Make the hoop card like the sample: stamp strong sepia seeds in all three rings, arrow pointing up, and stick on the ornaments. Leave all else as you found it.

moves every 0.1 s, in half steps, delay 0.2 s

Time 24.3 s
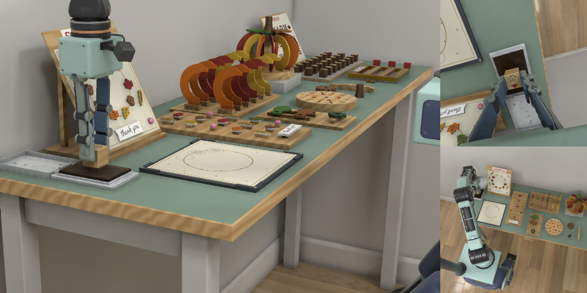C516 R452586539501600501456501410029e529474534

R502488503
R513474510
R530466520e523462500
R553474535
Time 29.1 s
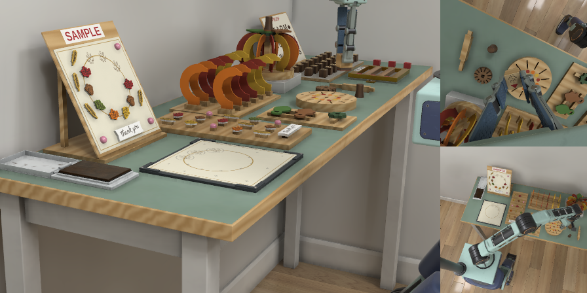C516 R581570694501600499524498403029e594471613

R497578502
R497554500
R500528500
hold
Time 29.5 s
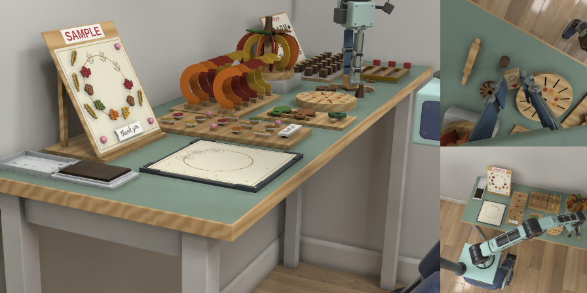C516 R585586701501600499527499404029e596484620

hold
R499500498500500500515
hold
hold
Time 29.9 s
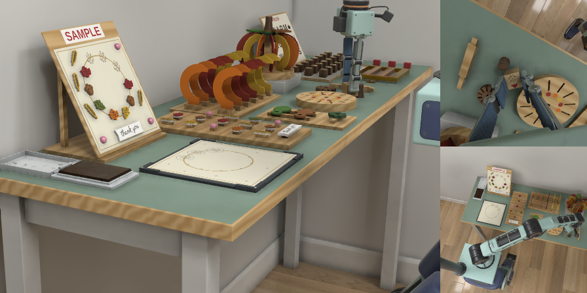C516 R585590701501600500527500404029e596485621

hold
R500496500
R500470500
R499442498
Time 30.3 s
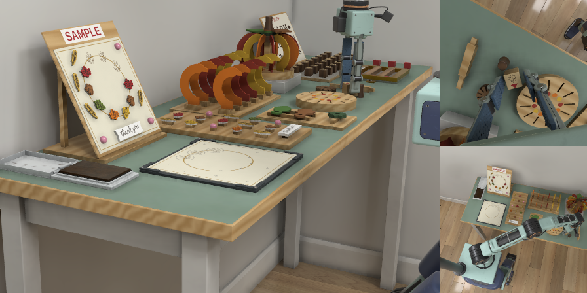C516 R585590701501600500527500404044e596485621

R489420493
R478422482500502500500
R454442457500508500500e471436462
R436472433500514500500
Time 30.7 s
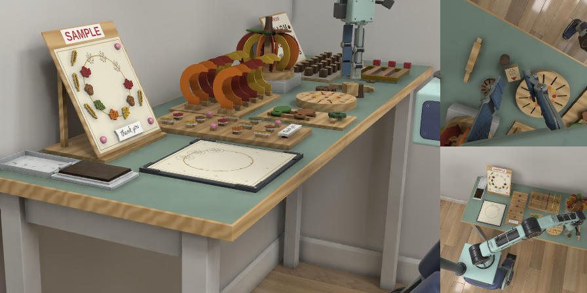C516 R585579700501600500527500404044e596479618

R424486422500516500500
R429490421497518500500
R428490419497518500500
R428492419497518500500
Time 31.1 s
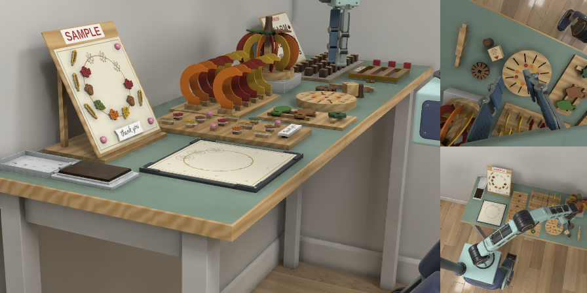C516 R572571688501600501519501402044e589464608

R426494418500520500500
R425496419500520500500
R426496421498518501500
R426498421498520501500
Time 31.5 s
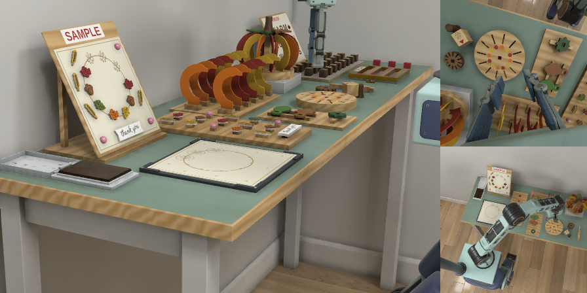C516 R557569670501600501504501400044e582455597

R427502422497520500500
R423504423497520500500
R421506427498520501500
R418506427498520501500
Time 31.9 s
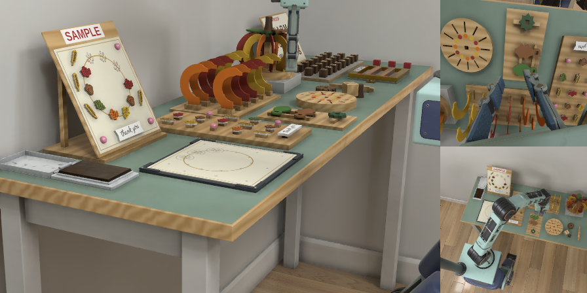C516 R541568652501600501489501401044e575449587

R419512431500520500500
R415518436500522500500
R413526446498522501500
R410536459498520501500
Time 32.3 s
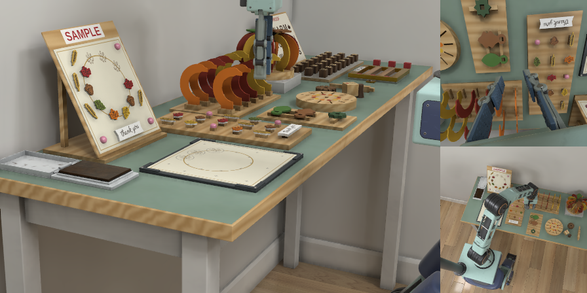C516 R524570636501600501474501403044e567448579

R418548485498516501500
R429554509498514501500
R452548527
R474536528501504502500
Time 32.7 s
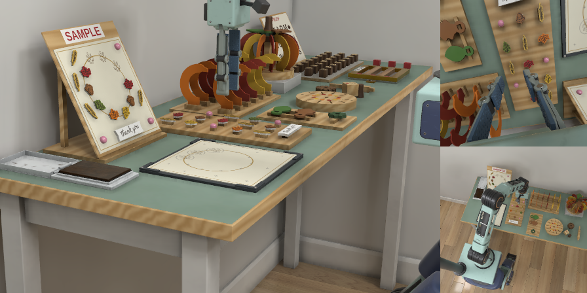C516 R506577628502600500460501408044e555456577

R492516519
hold
hold
hold
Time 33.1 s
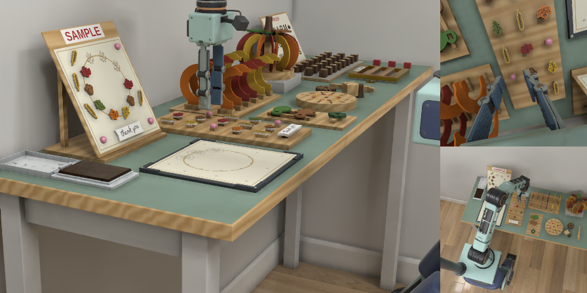C516 R499585632502600500456501410044e549465581

R500512500500498500481
R500522500
R501524502
R501516502
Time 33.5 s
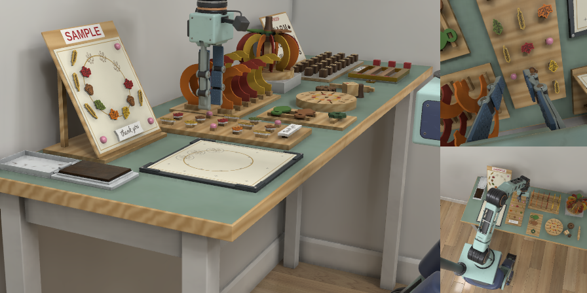C516 R499586632501600500457501410042e549465581

R500508500
hold
hold
hold
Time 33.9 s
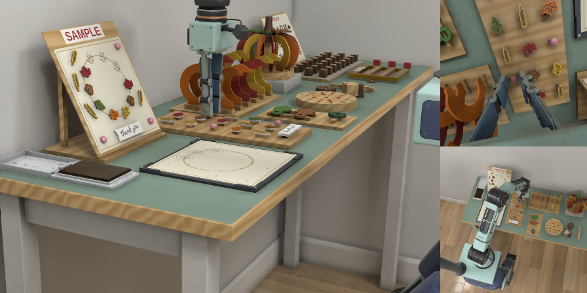C516 R499590632501600500457501410025e548467582

R500500500500500500485
hold
hold
hold
R500500500
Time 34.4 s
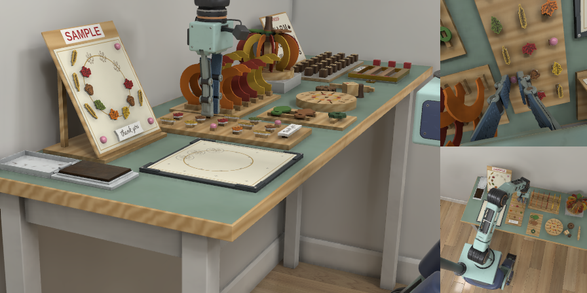C516 R499590632501600500457501410013e548467582

hold
R501490494500504500497
R499474483500508500500
R496468462500518500500
R495478441500528500500
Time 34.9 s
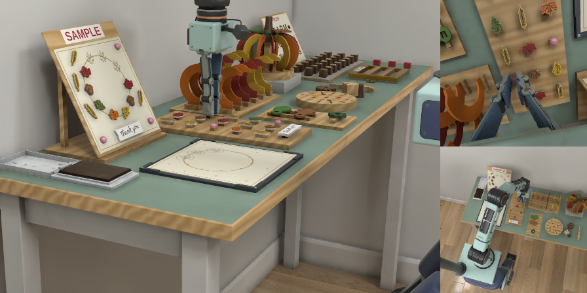C516 R499589632501600500456501410012e548466582

R495490428500536500500e490472445
R495496425500538500500
R496500422499536498500
R495502425499536498500
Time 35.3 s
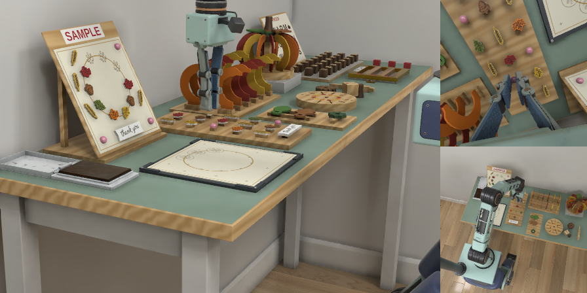C516 R498584621501600501439501420012e548460573

R496504422500538500500
R495504425500538500500
R497508424499536498500
R495512428500534500500
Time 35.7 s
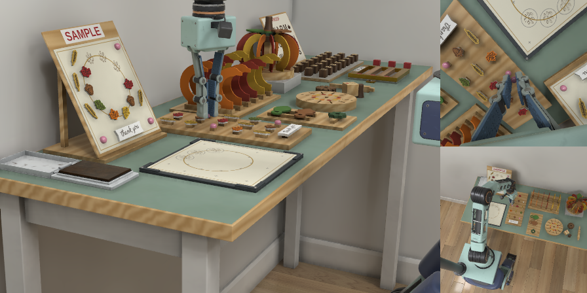C516 R497585604501600501420501440012e547455561

R496516440498528501500
R495518458498520501500
R498516478499512498500
hold
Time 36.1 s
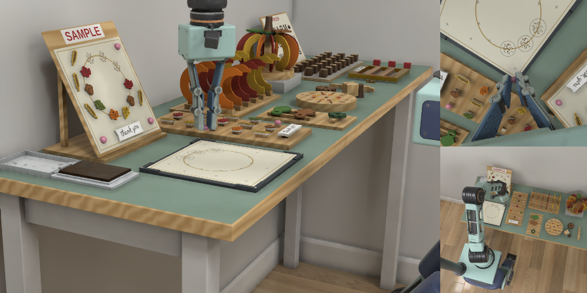C516 R497587589501600501407501462012e545454552

hold
hold
hold
R500508500
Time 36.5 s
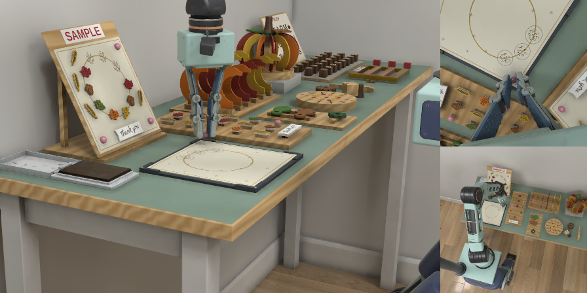C516 R497589586501600500406501467012e544454550

R500516500501500502500
R500518500
R500512500
R500510500
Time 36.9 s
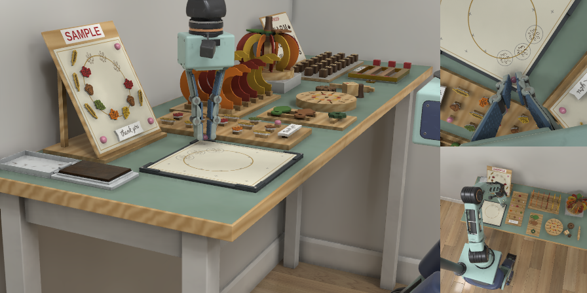C516 R497591586501600500406501467012e543455550

R500506500
R500504500
hold
hold
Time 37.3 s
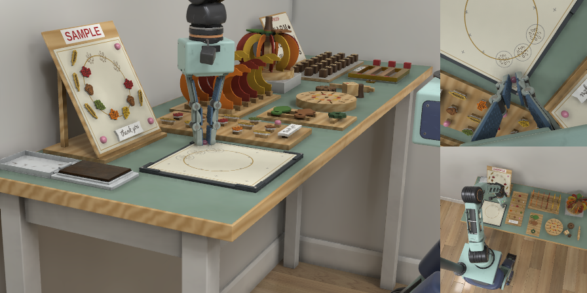C516 R497593586501600501406501467012e542456551

R500502500500500500510
hold
hold
hold
R500494500
